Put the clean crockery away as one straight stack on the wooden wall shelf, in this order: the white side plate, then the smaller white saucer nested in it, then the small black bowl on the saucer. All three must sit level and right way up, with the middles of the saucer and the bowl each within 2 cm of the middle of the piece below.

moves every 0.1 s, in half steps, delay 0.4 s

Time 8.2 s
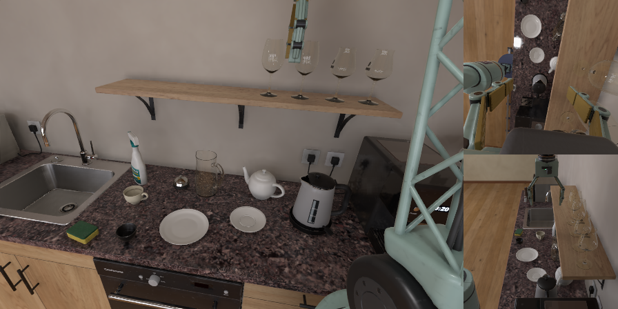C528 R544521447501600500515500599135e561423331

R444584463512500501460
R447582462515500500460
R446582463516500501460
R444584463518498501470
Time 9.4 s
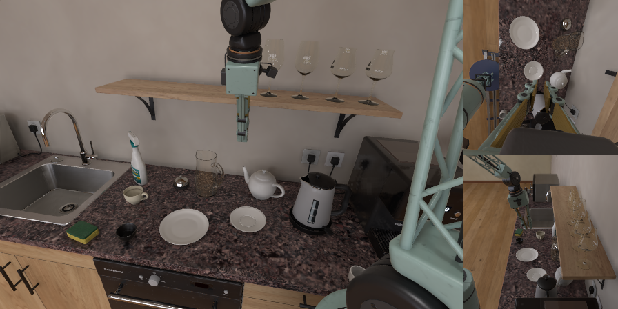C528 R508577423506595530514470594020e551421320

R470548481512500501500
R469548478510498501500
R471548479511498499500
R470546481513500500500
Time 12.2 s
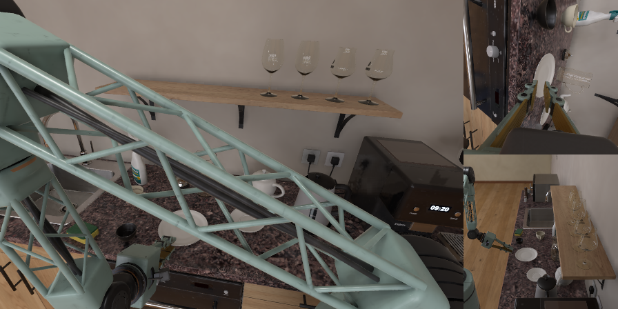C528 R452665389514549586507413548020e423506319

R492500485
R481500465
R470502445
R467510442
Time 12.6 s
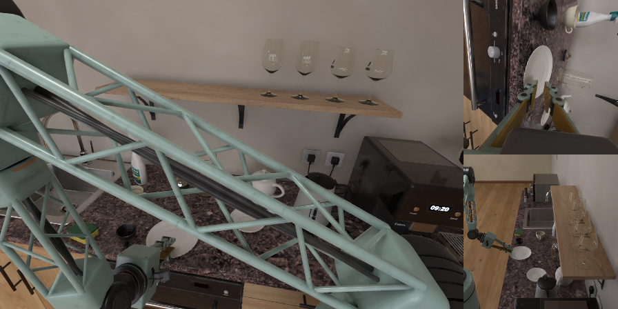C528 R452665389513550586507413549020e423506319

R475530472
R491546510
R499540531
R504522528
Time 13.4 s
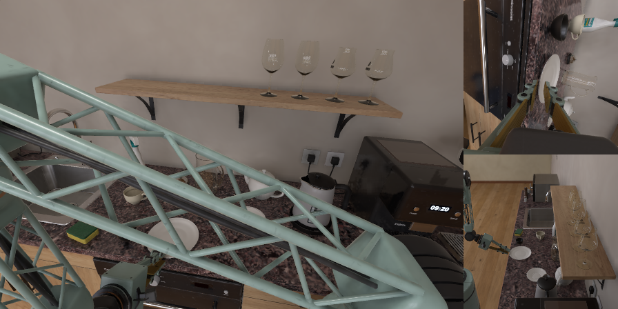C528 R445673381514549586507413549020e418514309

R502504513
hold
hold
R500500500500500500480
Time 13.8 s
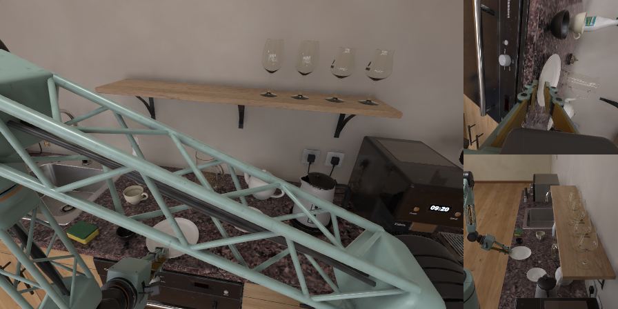C528 R446675387513550586507413549020e418516316

hold
hold
hold
R502500501
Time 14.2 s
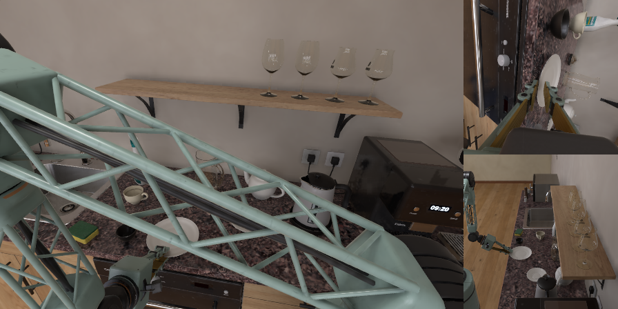C528 R446675387513550586507413550020e419516317

hold
R500500500
hold
R500492500502500501500
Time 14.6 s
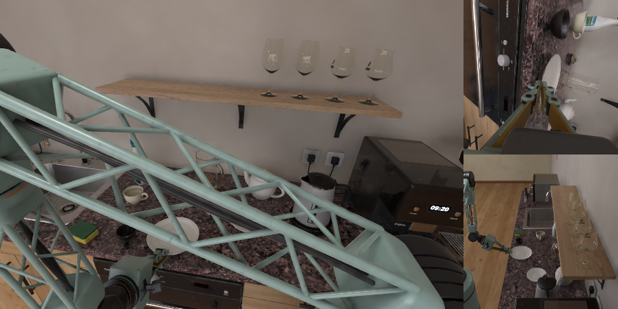C528 R446675387513550586507413550004e418516317

R500476500504500499500
R500458500509500498500
R500444500511500497500
R498442499513500498500
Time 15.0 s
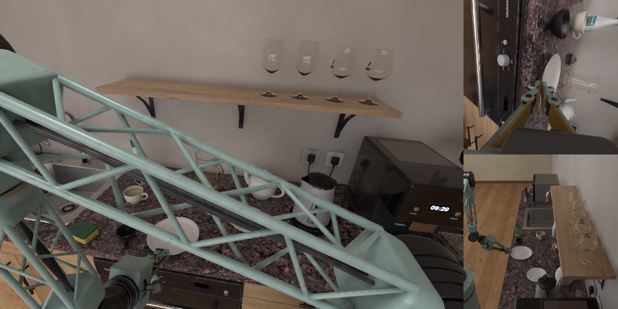C528 R446675387513550586507413549003e419516317

R500450500513502500500
R498468499511500499500
R500486500
hold
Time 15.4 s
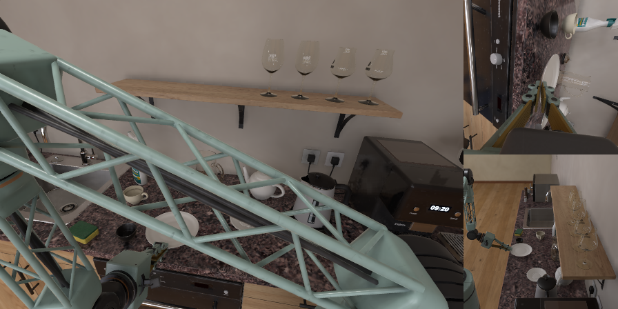C528 R446664387514546588507411545003e422508314

hold
R501500498504500499500
hold
hold
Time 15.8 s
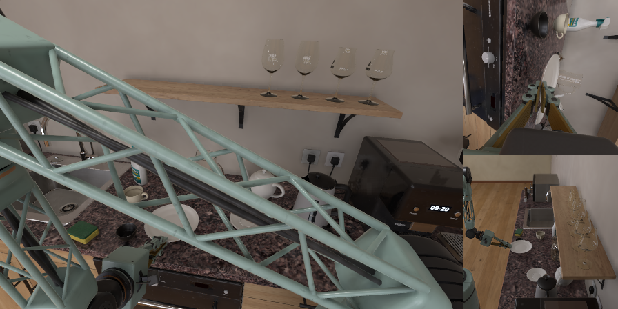C528 R446660387514542590506409542003e422507313

R499474502
R499444502
R502416501
R501400502
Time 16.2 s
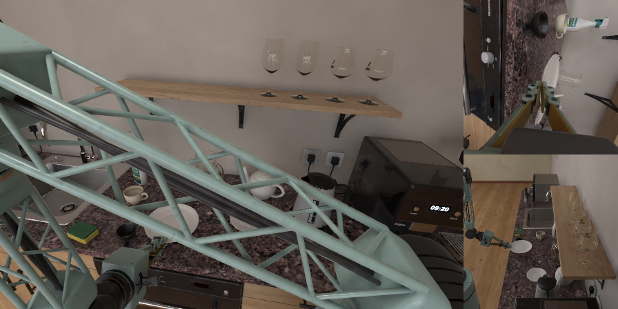C528 R446660387514541590506409541003e422508312

R503392505
R502390507
R503388511
R504388514
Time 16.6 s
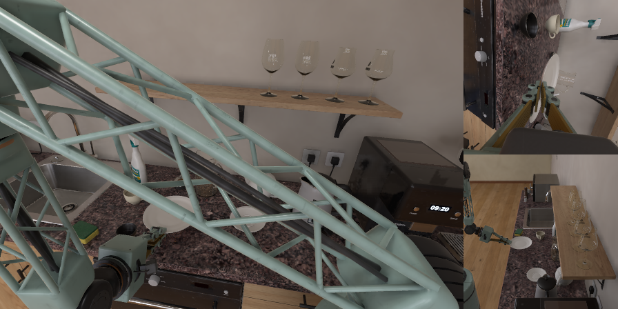C528 R446644388513543589506410542003e433490312

R504390516
R505392518504500499500
R506392523
R509392528
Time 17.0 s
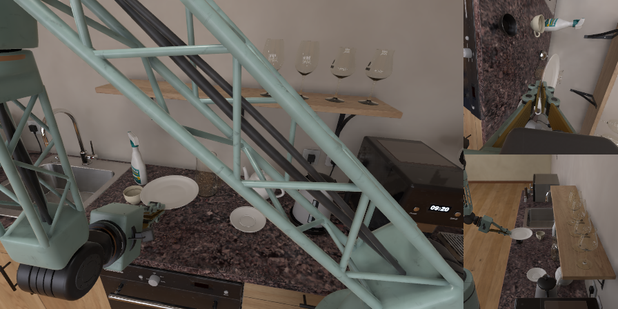C528 R447620390513543589506410543003e452466312

R508394529
R511396534504502499500
R511398541
R514400546506500502500
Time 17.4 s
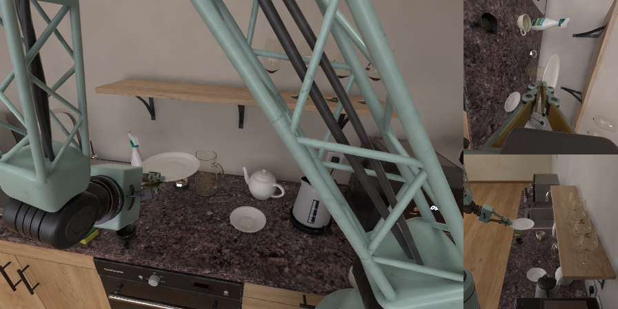C528 R448599394513544589506410544003e470452312

R516404551506498502500
R519408558
R520414566
R520420575
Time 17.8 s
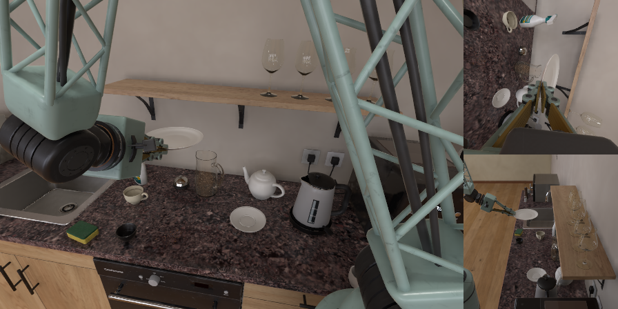C528 R451573403514545588507411545003e499435313

R522430581504500499500
R525440586
R527450593
R526462597
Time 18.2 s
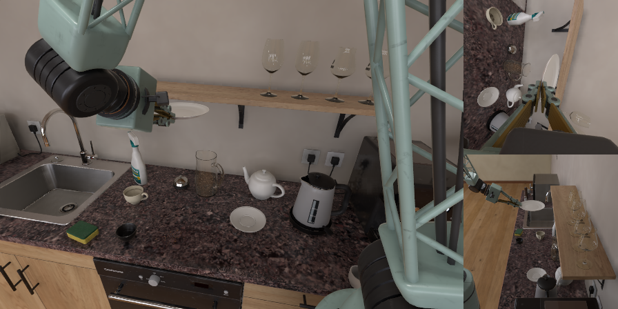C528 R454556416513546588507411545003e513429314

R524474603506500500500
R525486605
R525496607
R524508605
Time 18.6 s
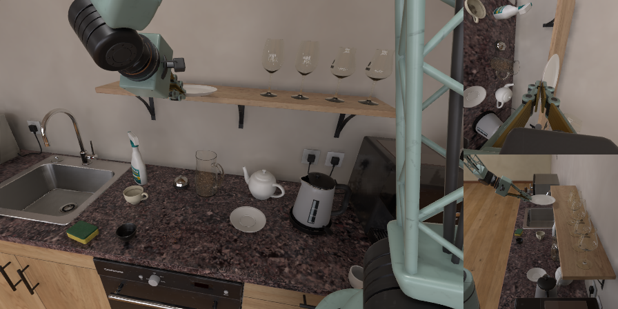C528 R460544435513546588507411546003e525426318

R522516602
R518520595
R514522575
R508520552
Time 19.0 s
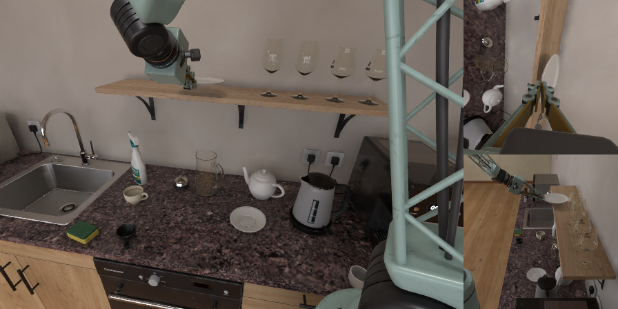C528 R466542462513546588507411546003e525428330

R503510524
hold
hold
hold
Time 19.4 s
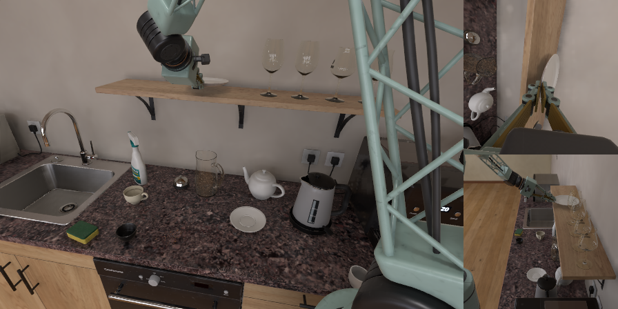C528 R470546479514546588507411545003e522431340

hold
hold
R500502500
R499506502
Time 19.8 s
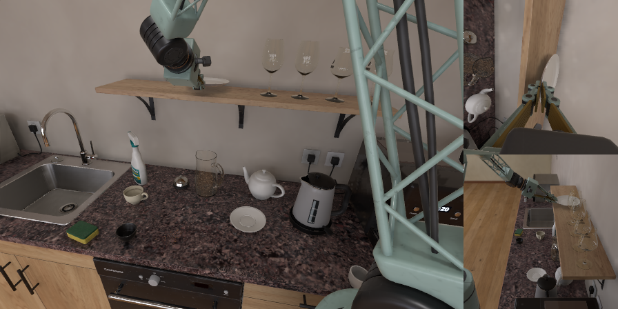C528 R470546480513545588507411545003e522432341

R501508502
R502508501500500500500
R500508500
R500508500
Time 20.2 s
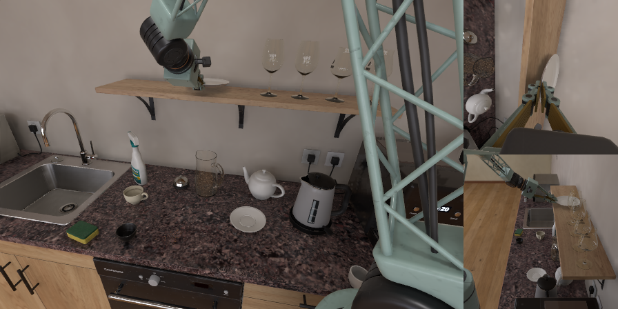C528 R470547480513545588507411545003e521432341

R500508500
R501508498
R501506498
R500506500
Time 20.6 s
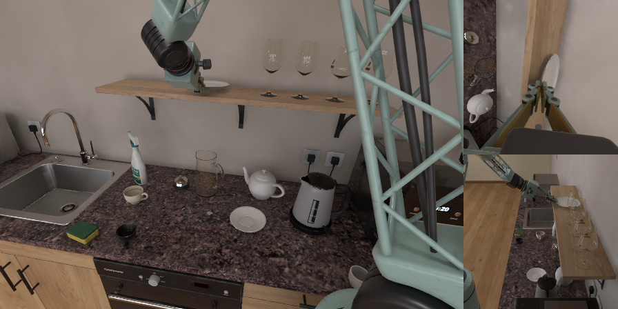C528 R470549480513546588507411546003e521432342

R500508500
R500510500
R500508500
R500498500500500500500
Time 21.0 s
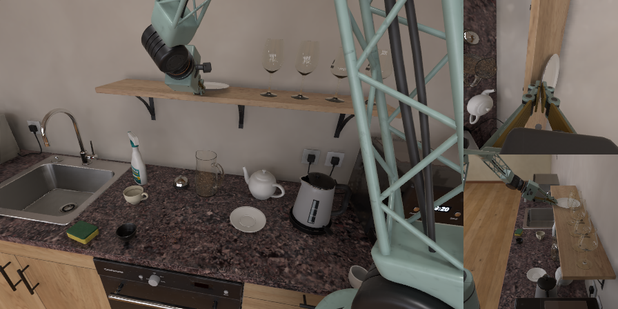C528 R470551480513545588507411545003e520433343

hold
hold
hold
R500500500
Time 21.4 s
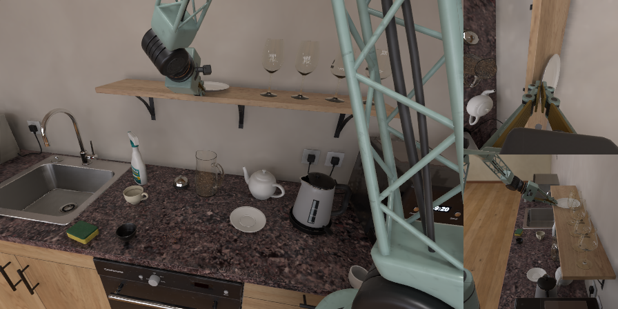C528 R470552480513545588507411544003e519433344

hold
R502500501498500499514
hold
hold
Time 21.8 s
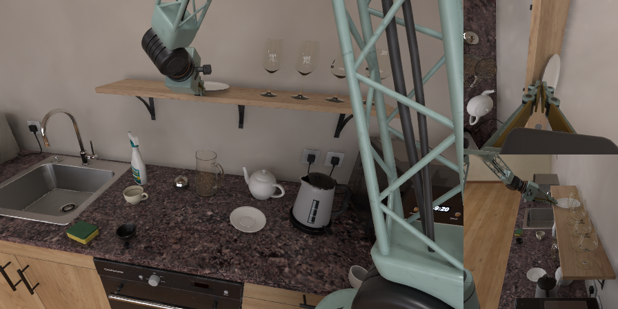C528 R470552480513545588507411544003e519433344

hold
hold
hold
R499504502498500499500
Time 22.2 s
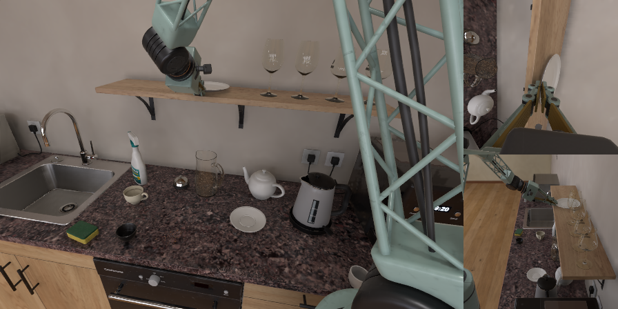C528 R470551480513546588507411545013e520433343

R499500502494500500500
R501494502489500501500
R502492501480500503500
R499494496474500505500
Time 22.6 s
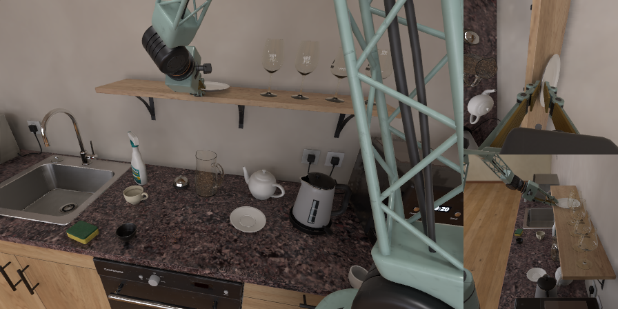C528 R470552480513546588507411546018e520433343

R497494489469500506500
R497494482469500506500
R493488460474500505500
R489480438478498504500
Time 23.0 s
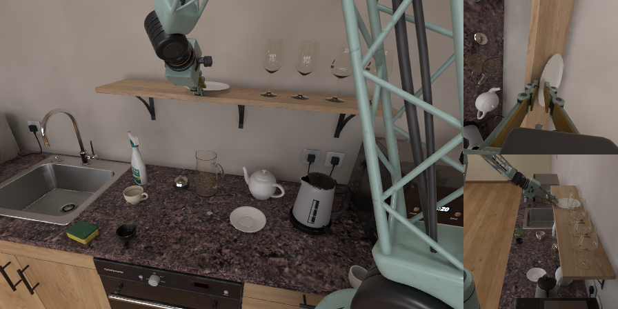C528 R470550480513558581508418557020e524431342

R488478434485498502500
R493484446491500502500
R496494470
hold
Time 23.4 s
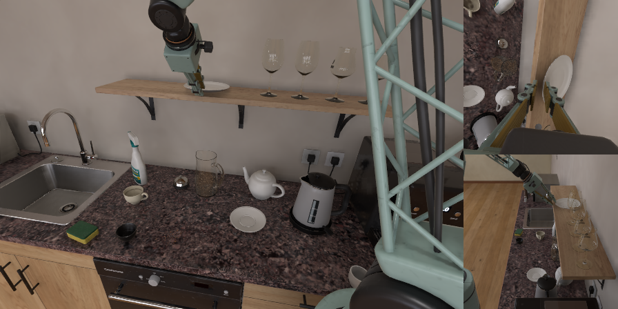C528 R469547471510573568511431572020e529429337

R500500500
hold
R501500498498500499540
R506512487498504501540
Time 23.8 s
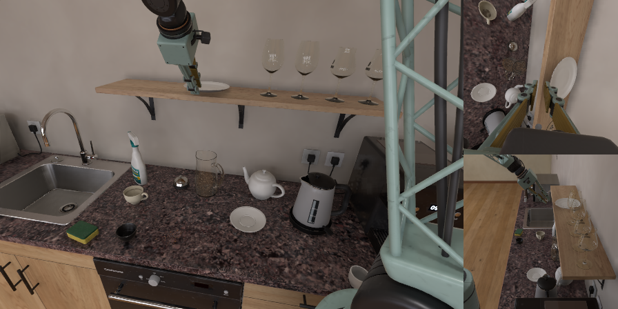C528 R467545464510575565511434574020e531427333

R510528472496510505540
R516544451493518508540
R526560439491526510540
R534570441490530512540
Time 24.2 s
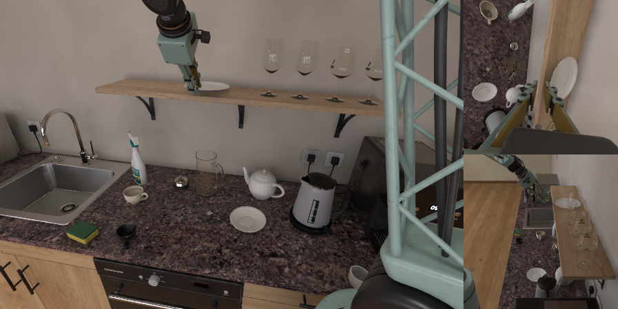C528 R468546463510576564512435575025e531427333

R537572444488534513540
R539568451486534513540
R539568459486534513540
R541566466485534514540
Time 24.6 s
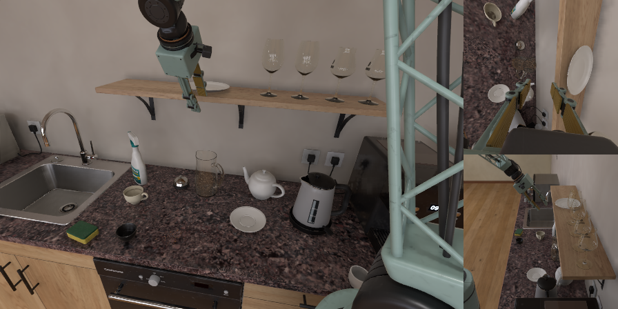C528 R473558451515580559530440574072e531427331

R542564471485534514540
R543562475486534513540
R541564481486532513533
R542562485488532513500
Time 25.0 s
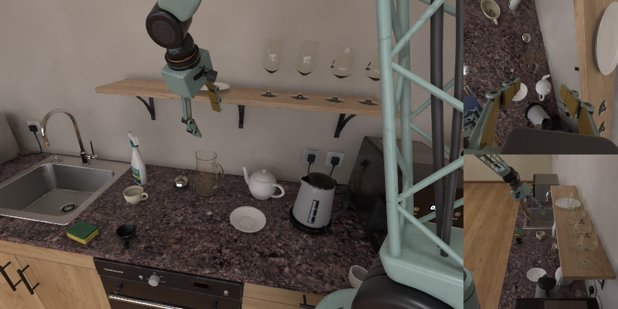C528 R482573442519586548555450567129e530428334

R543560488488532513500
R541562489488532513500
R542564493488534513500
R543564494488534513500
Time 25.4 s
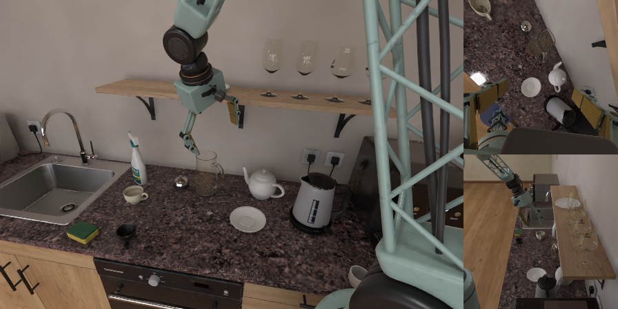C528 R491587437520591535575463555176e529429341

R541564495490532514500
R540566499490532514500
R542568500490532514500
R543574502490532514500
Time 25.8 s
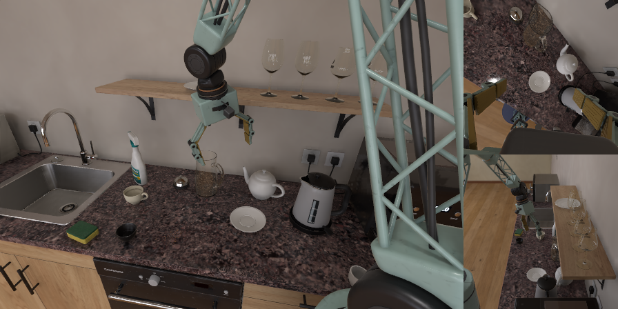C528 R499599435518595524589474538176e529432348

R543576502490530514500
R541582508490530514500
R541590508492532514500
R538596507492528512500
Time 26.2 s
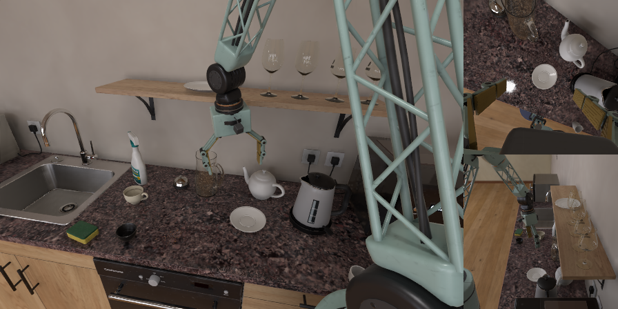C528 R510617435511599511598487513176e531438364

R533598508493520508500
R527600508496512505500
R519600506
R512584501
